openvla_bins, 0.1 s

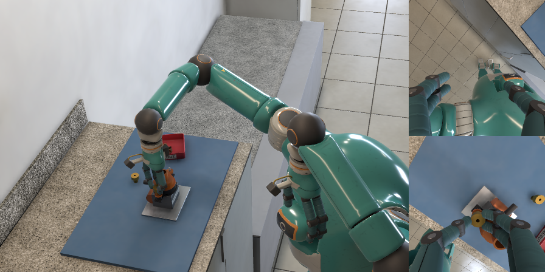R -136 145 1833, 5 78 62, -47 -53 71, 15, tips 0 -17 145, 12 16 146, -12 15 146. L 206 174 1353, 5 79 62, -40 -55 73, 92, tips 0 55 145, 12 -54 147, -12 -54 147. Base. Camera 2288, -6 -78 -62

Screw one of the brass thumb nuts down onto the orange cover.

128 125 126 126 97 103 36 128 127 128 128 129 128 128 129 128 128 128 128 128 128 128 187 128 128 128 128 128 128 128 128 128 128 128 128
